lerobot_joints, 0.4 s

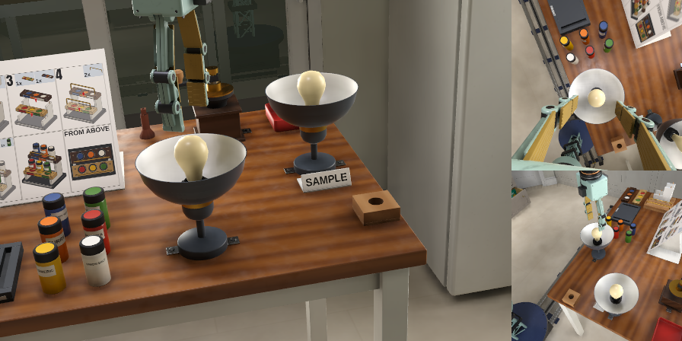R joints 41 28 101 0 50 167, 591 -488 274, 0 -1 -100, -47 -88 1, 96. Torso joints 158. Camera 651 626 703, -13 -88 -45, -98 18 -7
{"j1.pos": 40.9, "j2.pos": 28.5, "j3.pos": 101.0, "j4.pos": -0.3, "j5.pos": 50.1, "j6.pos": 167.2, "grip.pos": 54, "t1.pos": 158.4}

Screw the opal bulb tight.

{"j1.pos": 40.9, "j2.pos": 26.9, "j3.pos": 98.4, "j4.pos": -0.3, "j5.pos": 54.7, "j6.pos": 167.2, "grip.pos": 54, "t1.pos": 158.3}
